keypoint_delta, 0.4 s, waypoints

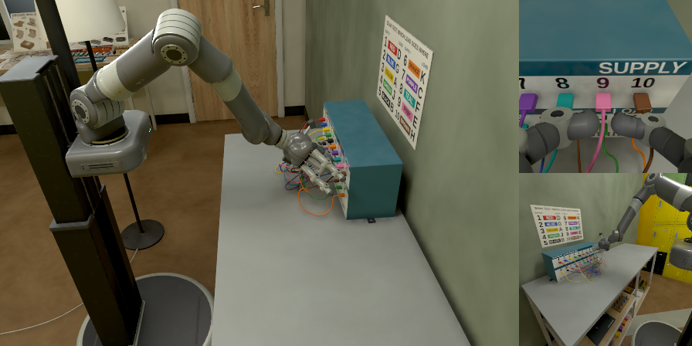R 198 724 1119, 85 53 2, 0 4 -100, 10, tips 0 -18 158, 30 119 162, 0 15 160, -30 122 159. Base. Camera 893, -3 55 83, 100 5 0

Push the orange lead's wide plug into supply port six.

R498497470500501496500501505t500501500i500502498m500499500r500503497 B500500500
